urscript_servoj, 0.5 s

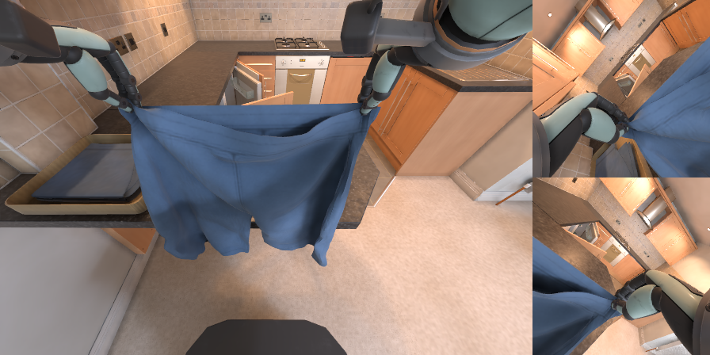R joints 142 74 -83 130 -127 115 -123, 390 -142 1249, 22 -5 -97, 95 -20 23, 0, tips 16 39 102, 19 47 106, 6 43 104. L joints 116 87 -54 132 127 -113 111, 391 195 1250, 23 0 -97, -97 0 -23, 0, tips 11 -40 101, 19 -47 105, 3 -46 104. Torso joints 238. Base. Head 0 39. Camera 146 0 1363, 69 0 -73, 0 -100 0
servoj([2.4855, 1.2876, -1.4506, 2.2615, -2.2230, 2.0122, -2.1495]) # right
rq_move(255) # right
set_thumb([0.016, 0.039, 0.102]) # right
set_index([0.019, 0.047, 0.106]) # right
set_middle([0.006, 0.043, 0.104]) # right
servoj([2.0192, 1.5195, -0.9451, 2.3107, 2.2118, -1.9747, 1.9321]) # left
rq_move(255) # left
set_thumb([0.011, -0.040, 0.101]) # left
set_index([0.019, -0.047, 0.105]) # left
set_middle([0.003, -0.046, 0.104]) # left
set_torso([0.238])
set_base([0.000, 0.000, 0.0000])
set_head([0.0015, 0.6800])

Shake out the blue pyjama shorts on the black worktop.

servoj([2.3168, 1.2570, -1.5024, 2.2943, -2.3279, 1.8882, -2.0304]) # right
set_thumb([0.018, 0.068, 0.083]) # right
set_index([0.015, 0.022, 0.091]) # right
set_middle([0.004, 0.035, 0.099]) # right
servoj([1.8200, 1.4936, -0.9764, 2.3541, 1.9605, -1.8361, 1.8968]) # left
set_thumb([0.017, -0.066, 0.084]) # left
set_index([0.016, -0.023, 0.092]) # left
set_middle([0.004, -0.037, 0.099]) # left
